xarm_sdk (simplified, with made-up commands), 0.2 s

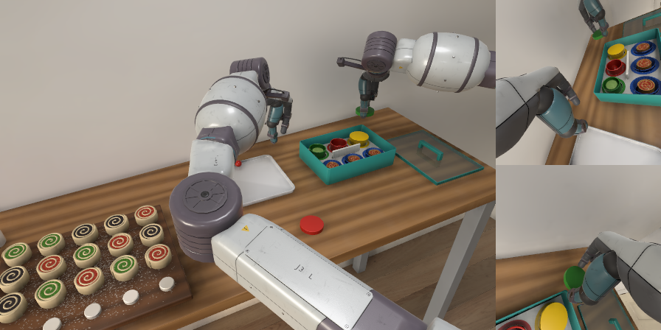R 906 -302 115, 1 0 -100, 64 -77 0, 35, tips 21 19 153, 21 96 155, 9 54 92. L 927 18 106, 0 0 -100, -52 85 0, 23, tips 21 -28 153, 23 -88 155, 9 -55 93. Camera 103 528 676, 73 -36 -58, -47 -88 -5
right.set_servo_cartesian([905.5, -302.4, 114.8, 179.8, -0.3, 39.4])
right.set_gripper_position(253)
right.move_thumb(21.2, 19.1, 153.4)
right.move_index(21.2, 95.6, 154.9)
right.move_middle(8.7, 54.2, 91.6)
left.set_servo_cartesian([927.1, 17.8, 106.4, -179.9, 0.0, -148.6])
left.set_gripper_position(162)
left.move_thumb(21.3, -28.3, 153.2)
left.move_index(22.6, -88.0, 155.0)
left.move_middle(8.7, -54.7, 92.7)

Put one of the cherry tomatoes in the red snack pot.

right.set_servo_cartesian([898.7, -268.1, 113.4, 180.0, -0.2, 39.4])
right.set_gripper_position(240)
right.move_thumb(22.0, 20.0, 153.3)
right.move_index(21.1, 94.0, 154.9)
right.move_middle(8.7, 54.3, 91.0)
left.set_servo_cartesian([941.4, 65.8, 103.1, -180.1, -0.4, -162.9])
left.move_thumb(21.2, -28.4, 153.5)
left.move_index(21.7, -88.2, 154.7)
left.move_middle(8.6, -54.8, 93.0)
